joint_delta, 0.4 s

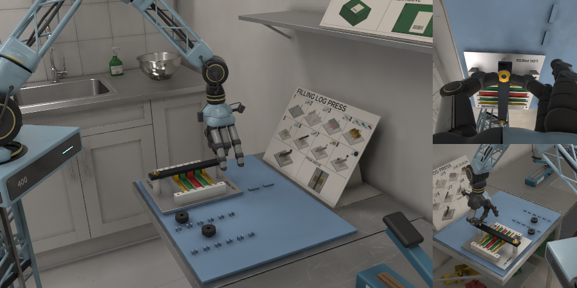R joints -62 41 -29 106 29 41 69, 551 422 914, 0 0 -100, 62 -78 0, 18, tips 0 -23 158, 30 100 174, 0 18 160, -30 101 173. Torso joints 523. Camera 896 -881 1489, -24 90 -37, 97 24 -4

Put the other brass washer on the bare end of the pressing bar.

R503506500496498506500485t500503499i500500500m500496498r500500500
